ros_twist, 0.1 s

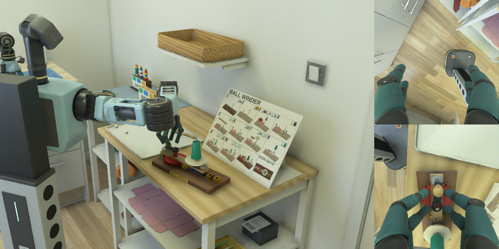R 288 -410 914, 1 -1 -100, 91 -41 1, 27, tips 19 -21 131, 19 22 131, -19 21 131, -19 -21 131. L 302 370 1046, 0 0 -100, 0 -100 0, 112, tips 19 66 131, 19 -66 131, -19 -66 131, -19 66 131. Base. Camera -1065 -976 1620, 86 31 -40, 34 -94 0

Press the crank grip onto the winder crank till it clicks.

right_twist: {linear: {x: 0.007, y: 0.006, z: 0.038}, angular: {x: 0.00, y: 0.00, z: 0.00}}
right_gripper: {position: 0.026}
right_thumb: {thumb_x: 0.000, thumb_y: 0.000, thumb_z: 0.000}
right_index: {index_x: 0.000, index_y: 0.000, index_z: 0.000}
right_middle: {middle_x: 0.000, middle_y: 0.000, middle_z: 0.000}
right_ring: {ring_x: 0.000, ring_y: 0.000, ring_z: 0.000}
left_twist: {linear: {x: 0.000, y: 0.000, z: 0.000}, angular: {x: 0.00, y: 0.00, z: 0.00}}
left_gripper: {position: 0.112}
left_thumb: {thumb_x: 0.000, thumb_y: 0.000, thumb_z: 0.000}
left_index: {index_x: 0.000, index_y: 0.000, index_z: 0.000}
left_middle: {middle_x: 0.000, middle_y: 0.000, middle_z: 0.000}
left_ring: {ring_x: 0.000, ring_y: 0.000, ring_z: 0.000}
cmd_vel: {linear: {x: 0.000, y: 0.000}, angular: {z: 0.00}}
